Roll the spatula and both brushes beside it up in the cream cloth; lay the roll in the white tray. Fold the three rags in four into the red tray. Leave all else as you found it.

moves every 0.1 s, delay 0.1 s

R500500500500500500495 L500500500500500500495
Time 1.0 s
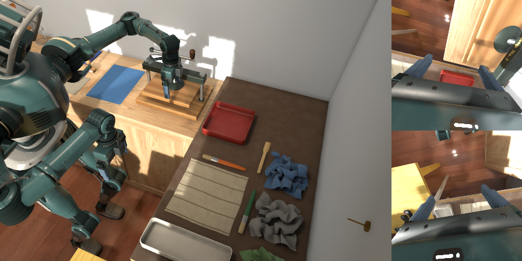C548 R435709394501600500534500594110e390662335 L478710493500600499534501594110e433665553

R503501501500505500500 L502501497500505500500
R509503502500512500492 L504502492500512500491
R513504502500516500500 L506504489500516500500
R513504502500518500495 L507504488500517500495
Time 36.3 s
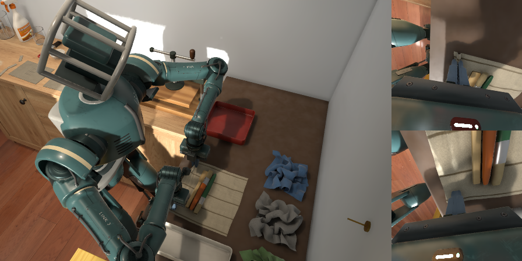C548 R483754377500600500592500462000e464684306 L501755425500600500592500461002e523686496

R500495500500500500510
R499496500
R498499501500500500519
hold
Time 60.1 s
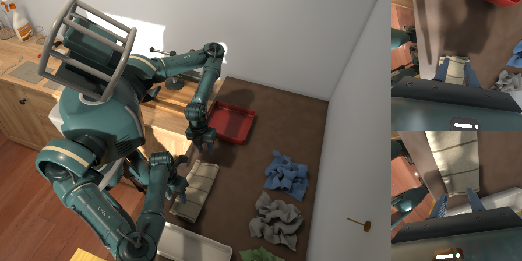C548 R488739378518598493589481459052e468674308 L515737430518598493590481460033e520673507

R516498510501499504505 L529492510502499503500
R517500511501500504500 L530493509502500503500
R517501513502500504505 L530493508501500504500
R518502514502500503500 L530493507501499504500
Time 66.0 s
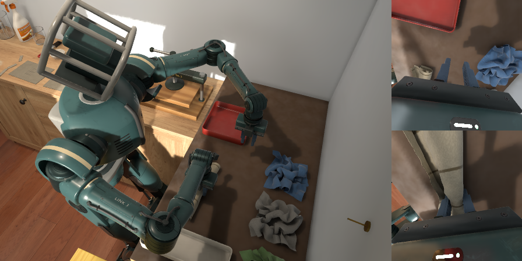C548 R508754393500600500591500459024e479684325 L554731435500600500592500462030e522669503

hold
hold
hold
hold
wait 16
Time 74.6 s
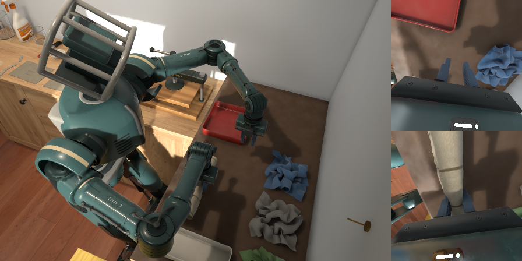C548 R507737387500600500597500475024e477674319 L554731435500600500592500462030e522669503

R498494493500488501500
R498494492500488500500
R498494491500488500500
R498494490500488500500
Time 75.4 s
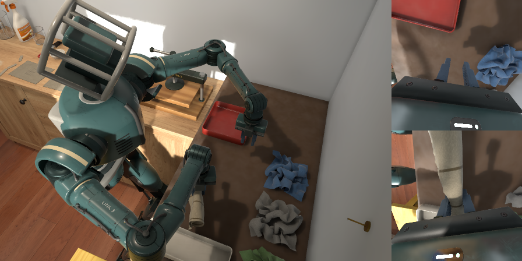C548 R505732379502600500599498514024e471671311 L554731435500600500592500462030e522669503

R497496489501489494500
R497497488501489493500
R497497488502488493500
R497497488502488494500
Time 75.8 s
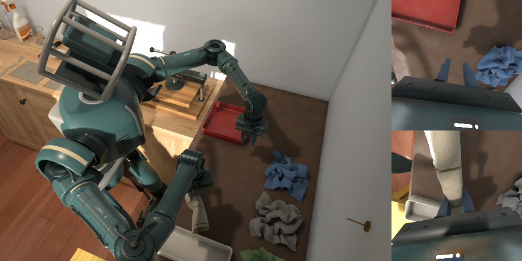C548 R503731375511599502595489529024e464671305 L554731435500600500592500462030e522669503

R498497488502489494500
R498497488503489494500
R497498488503488493500
R496498487503488493500
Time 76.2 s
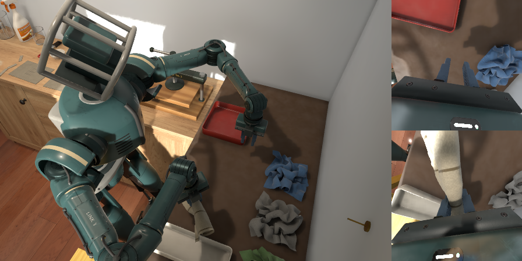C548 R502729369519598509587479544024e455672297 L554731435500600500592500462030e522669503

R497498487503489494500
R497499487504489495500
R497500488504488495500
R497500488504488494500
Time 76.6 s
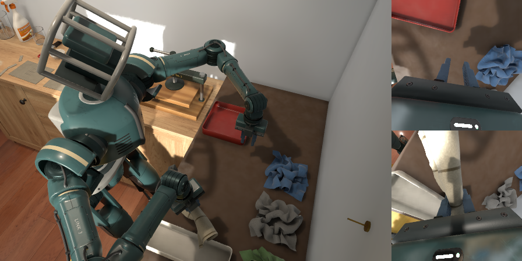C548 R501729363526595517576469558024e443673291 L554731435500600500592500462030e522669503

R497500488505489494500
R498500488505489495500
R498500488505488495500
R498501489505488495500
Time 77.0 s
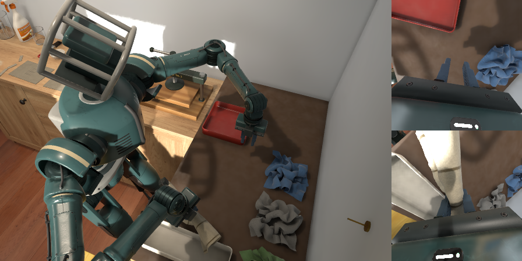C548 R500729358530591529561459567024e430675287 L554731435500600500592500462030e522669503

R498502489505488496500
R498502489505489496500
R498503489506489496500
R498503490506488496500
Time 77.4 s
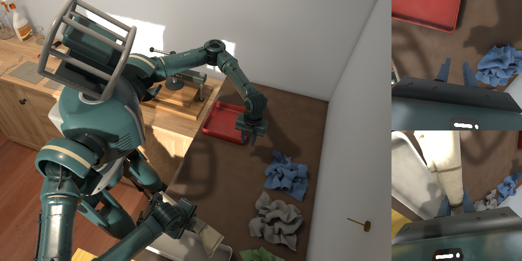C548 R498730353530586541546450573024e421676286 L554731435500600500592500462030e522669503

R498503491506488496500
R498503492506489497500
R498505491506490497500
R498506491506491497500
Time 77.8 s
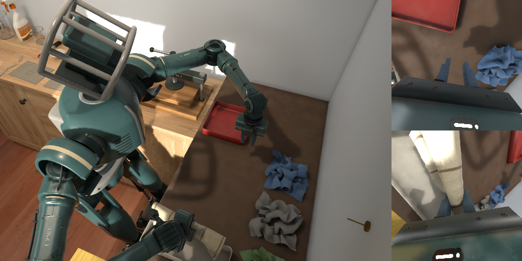C548 R497732348526580555529440574024e416678285 L554731435500600500592500462030e522669503

R498509490506494497500
R498513490505498498500
R498516492503500499500
R499517496e500501500
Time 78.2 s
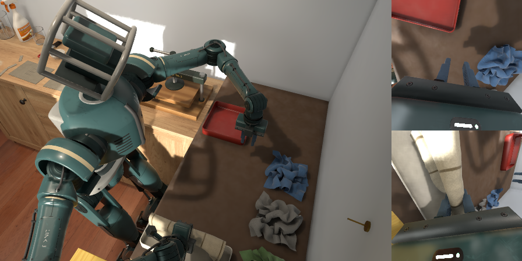C548 R496736345526575561523434571024e413680285 L554731435500600500592500462030e522669503

R500511498
hold
hold
hold
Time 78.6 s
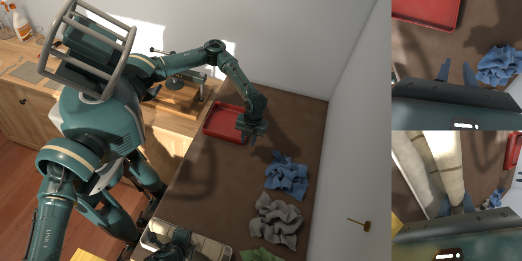C548 R496740344526575561523434571024e414680285 L554731435500600500592500462030e522669503

hold
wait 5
R500500500501500500500
hold
hold
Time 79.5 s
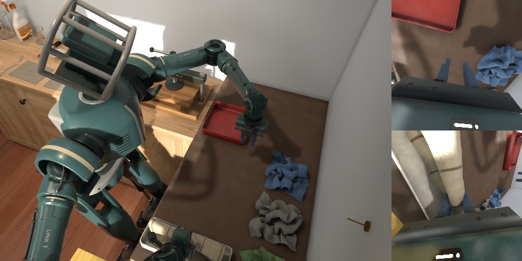C548 R496740344525574562523433571024e414680285 L554731435500600500592500462030e522669502

hold
hold
hold
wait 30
R500503500
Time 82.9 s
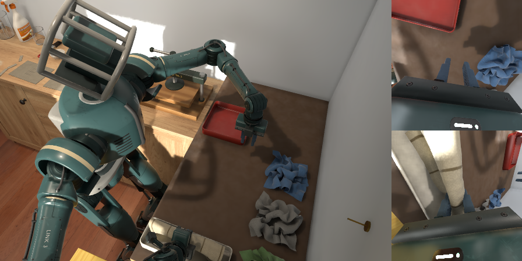C548 R496740344526574562523433571024e414680285 L554731435500600500592500462030e522669502

R500507500
R500509500
R499508499
R499507497499500500500
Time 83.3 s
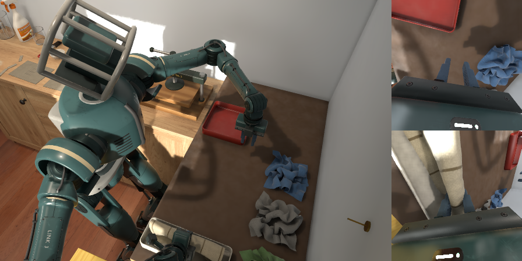C548 R496744344525574562523433571024e414681286 L554731435500600500592500462030e522669502

R498507495497500501500
R498506494496500501500
R498505493494500502500
R498504494493500503500
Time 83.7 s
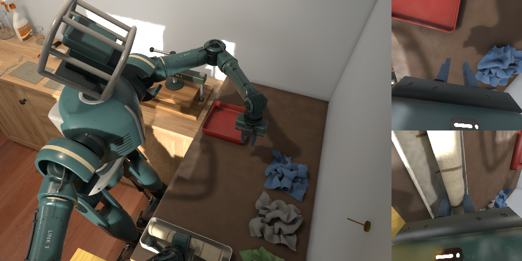C548 R495746341524579557524438575024e415681286 L554731435500600500592500462030e522669502

R498503495492499503500
R498503496492499503500
R499503497492500503500
R499503498492500503500
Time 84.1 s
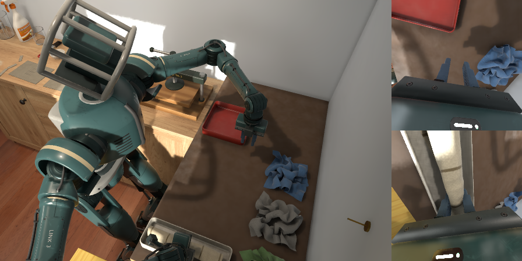C548 R495748339519587546527450582024e417680286 L554731435500600500592500462030e522669502

R499502497492500503500
R499502497492500504500
R499503498492500504500
R499503498492500503500
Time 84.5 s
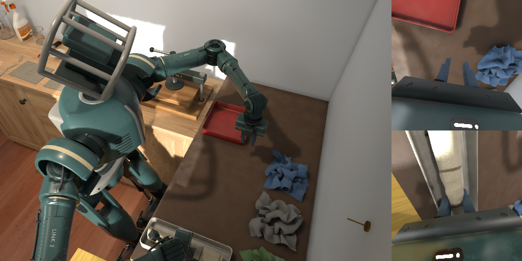C548 R494749338514593535529462588024e421680286 L554731435500600500592500462030e522669502

R499503498492500503500
R499502498492500503500
R500502498492500503500
R500502499492500503500e513496502
